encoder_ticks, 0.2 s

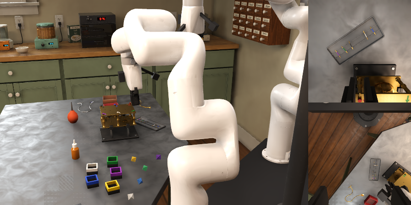R joints 56 -16 -18 94 -5 101 -142, 372 -124 338, 0 0 -100, 0 100 0, 89. L joints 39 19 -9 89 7 72 -98, 540 22 128, -4 -6 -100, -81 59 0, 13. Camera -314 905 561, 61 -71 -35, -76 -65 -1
2690,1870,1846,3114,1993,3200,436,89,2488,2268,1944,3059,2129,2872,933,13

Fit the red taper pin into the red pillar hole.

2690,1870,1846,3114,1993,3199,436,89,2493,2267,1947,3059,2128,2873,940,50
